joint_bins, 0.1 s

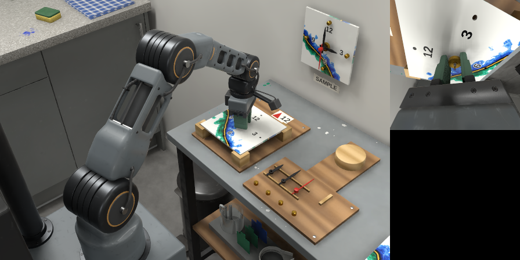R joints -13 43 84 0 53 76, 577 118 911, 0 -1 -100, -89 -46 0, 23. Torso joints 503. Camera -171 -634 1747, 47 62 -63, 76 -64 -6

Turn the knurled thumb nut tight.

128 128 127 127 129 174 51 128
